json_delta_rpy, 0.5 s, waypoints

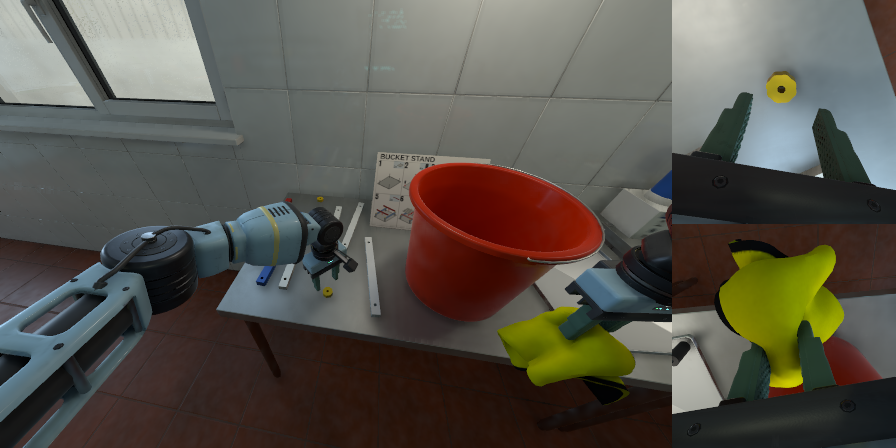R 337 -378 270, 0 0 -100, 3 100 0, 22. L 571 29 73, 0 0 -100, -60 80 0, 52. Base. Head 0 40. Camera 177 0 618, 77 0 -64, 0 -100 0

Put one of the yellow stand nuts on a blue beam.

{"right": {"position": {"x": -0.1, "y": 0.1, "z": 0.0}, "rotation": {"roll": 0.0, "pitch": 0.0, "yaw": 0.5}, "grip": 0.12}, "left": {"position": {"x": 1.0, "y": -2.2, "z": -57.5}, "rotation": {"roll": 0.0, "pitch": -0.3, "yaw": 0.0}}, "base": {"forward": 0.1, "left": -0.1, "turn_left": 0.0}}
